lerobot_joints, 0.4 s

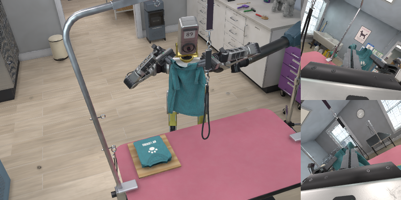R joints 92 32 -39 116 -141 72 71, 481 -77 1391, 89 44 14, 45 -79 -42, 4. L joints 146 47 -117 104 42 -5 -75, 513 72 1386, 69 -71 14, -71 -63 31, 4. Torso joints 374. Base. Camera 2002 31 2189, -81 -13 -57, -11 99 -8
{"right_j1.pos": 92.3, "right_j2.pos": 31.5, "right_j3.pos": -38.8, "right_j4.pos": 115.9, "right_j5.pos": -141.5, "right_j6.pos": 71.7, "right_j7.pos": 71.0, "right_grip.pos": 3, "left_j1.pos": 146.3, "left_j2.pos": 47.1, "left_j3.pos": -117.0, "left_j4.pos": 103.9, "left_j5.pos": 41.6, "left_j6.pos": -4.9, "left_j7.pos": -75.4, "left_grip.pos": 4, "t1.pos": 374.5, "forward.pos": 0.0, "left.pos": 0.0, "turn_left.pos": 0.0}

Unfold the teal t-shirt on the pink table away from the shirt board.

{"right_j1.pos": 93.5, "right_j2.pos": 32.4, "right_j3.pos": -39.7, "right_j4.pos": 114.3, "right_j5.pos": -139.2, "right_j6.pos": 71.2, "right_j7.pos": 66.7, "right_grip.pos": 0, "left_j1.pos": 147.9, "left_j2.pos": 43.1, "left_j3.pos": -120.8, "left_j4.pos": 99.9, "left_j5.pos": 41.9, "left_j6.pos": -2.4, "left_j7.pos": -75.9, "left_grip.pos": 5, "t1.pos": 374.6, "forward.pos": 0.0, "left.pos": 0.0, "turn_left.pos": 0.0}
